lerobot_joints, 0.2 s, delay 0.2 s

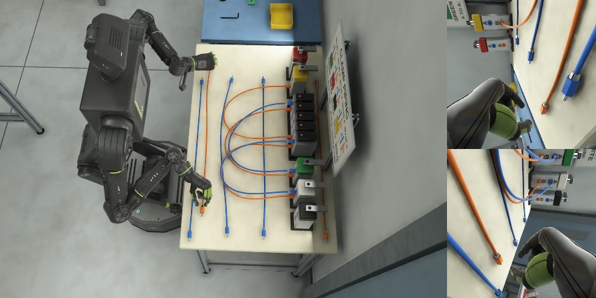R joints -10 30 -31 135 -44 -99 11, 322 -316 58, 2 -79 -61, 100 -1 4, 10, tips 16 29 124, 15 64 125, 6 43 74, -10 40 66, -21 39 60. L joints -15 54 -30 139 -28 -93 27, 314 374 58, 10 78 -61, -99 11 -3, 13, tips 15 -27 125, 15 -67 125, 6 -43 74, -10 -40 66, -21 -39 59. Torso joints 452. Base. Camera 449 -786 1607, -3 42 -91, 100 4 -1
{"right_j1.pos": -10.0, "right_j2.pos": 29.5, "right_j3.pos": -31.4, "right_j4.pos": 134.9, "right_j5.pos": -43.6, "right_j6.pos": -99.3, "right_j7.pos": 10.5, "right_grip.pos": 10, "right_thumb_x.pos": 15.6, "right_thumb_y.pos": 29.0, "right_thumb_z.pos": 124.1, "right_index_x.pos": 15.4, "right_index_y.pos": 63.9, "right_index_z.pos": 125.1, "right_middle_x.pos": 6.4, "right_middle_y.pos": 43.4, "right_middle_z.pos": 74.2, "right_ring_x.pos": -9.9, "right_ring_y.pos": 40.4, "right_ring_z.pos": 66.3, "right_little_x.pos": -21.1, "right_little_y.pos": 38.9, "right_little_z.pos": 59.6, "left_j1.pos": -14.8, "left_j2.pos": 54.1, "left_j3.pos": -30.1, "left_j4.pos": 138.7, "left_j5.pos": -28.5, "left_j6.pos": -93.1, "left_j7.pos": 26.6, "left_grip.pos": 14, "left_thumb_x.pos": 15.3, "left_thumb_y.pos": -26.8, "left_thumb_z.pos": 124.6, "left_index_x.pos": 14.9, "left_index_y.pos": -66.6, "left_index_z.pos": 125.3, "left_middle_x.pos": 6.2, "left_middle_y.pos": -43.4, "left_middle_z.pos": 74.3, "left_ring_x.pos": -9.6, "left_ring_y.pos": -40.1, "left_ring_z.pos": 65.7, "left_little_x.pos": -21.0, "left_little_y.pos": -39.1, "left_little_z.pos": 59.3, "t1.pos": 451.6, "forward.pos": 0.0, "left.pos": 0.0, "turn_left.pos": 0.0}

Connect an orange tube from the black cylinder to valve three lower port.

{"right_j1.pos": -11.8, "right_j2.pos": 28.2, "right_j3.pos": -34.0, "right_j4.pos": 128.5, "right_j5.pos": -46.5, "right_j6.pos": -94.2, "right_j7.pos": 15.9, "right_grip.pos": 6, "right_thumb_x.pos": 15.1, "right_thumb_y.pos": 30.2, "right_thumb_z.pos": 124.1, "right_index_x.pos": 14.9, "right_index_y.pos": 63.5, "right_index_z.pos": 125.0, "right_middle_x.pos": 6.4, "right_middle_y.pos": 43.5, "right_middle_z.pos": 73.3, "right_ring_x.pos": -9.9, "right_ring_y.pos": 40.5, "right_ring_z.pos": 65.3, "right_little_x.pos": -21.0, "right_little_y.pos": 38.9, "right_little_z.pos": 58.6, "left_j1.pos": -15.8, "left_j2.pos": 51.9, "left_j3.pos": -32.0, "left_j4.pos": 131.6, "left_j5.pos": -32.0, "left_j6.pos": -87.6, "left_j7.pos": 30.2, "left_grip.pos": 14, "left_thumb_x.pos": 15.4, "left_thumb_y.pos": -26.4, "left_thumb_z.pos": 124.8, "left_index_x.pos": 14.9, "left_index_y.pos": -67.2, "left_index_z.pos": 125.4, "left_middle_x.pos": 6.6, "left_middle_y.pos": -43.9, "left_middle_z.pos": 74.6, "left_ring_x.pos": -9.7, "left_ring_y.pos": -40.3, "left_ring_z.pos": 65.5, "left_little_x.pos": -20.7, "left_little_y.pos": -39.2, "left_little_z.pos": 59.3, "t1.pos": 451.6, "forward.pos": 0.0, "left.pos": 0.0, "turn_left.pos": 0.0}
